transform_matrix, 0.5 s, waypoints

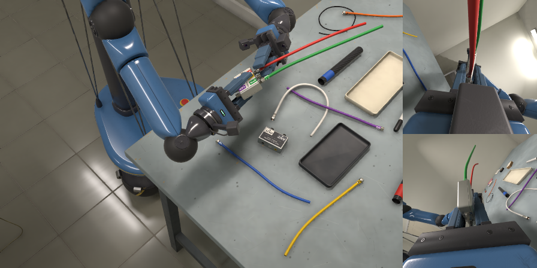R 572 -161 221, 14 98 15, 66 2 -75, 24. L 575 -108 225, 31 -94 14, -60 -8 80, 21. Base. Camera 876 -720 932, -35 44 -83, 79 61 -1
right matrix: 0.737 0.662 0.135 0.572 -0.200 0.023 0.979 -0.161 0.646 -0.749 0.149 0.221; gripper: 0.024
left matrix: 0.740 -0.599 0.306 0.575 0.328 -0.076 -0.942 -0.108 0.587 0.797 0.140 0.225; gripper: 0.021
base: 0.000 0.000 0.000

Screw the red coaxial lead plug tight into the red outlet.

right matrix: 0.736 0.664 0.136 0.571 -0.202 0.024 0.979 -0.160 0.647 -0.748 0.151 0.222; gripper: 0.001
left matrix: 0.854 -0.113 0.507 0.575 0.415 -0.438 -0.797 -0.108 0.313 0.892 -0.328 0.225
